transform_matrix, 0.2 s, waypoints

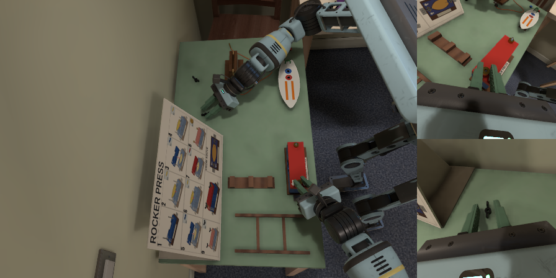R 670 -269 26, 80 23 -56, 28 -96 0, 30. L 417 79 95, 25 -79 -56, -95 -30 0, 14. Base. Camera 617 366 1093, 5 -44 -90, -98 14 -12
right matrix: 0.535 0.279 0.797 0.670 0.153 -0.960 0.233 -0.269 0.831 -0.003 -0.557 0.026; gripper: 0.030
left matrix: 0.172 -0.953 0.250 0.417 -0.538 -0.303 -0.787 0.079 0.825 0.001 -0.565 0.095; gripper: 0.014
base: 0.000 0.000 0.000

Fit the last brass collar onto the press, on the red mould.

right matrix: 0.541 0.287 0.790 0.672 0.158 -0.958 0.240 -0.268 0.826 -0.005 -0.564 0.020
left matrix: 0.172 -0.953 0.250 0.417 -0.538 -0.303 -0.786 0.079 0.825 0.001 -0.565 0.091; gripper: 0.000
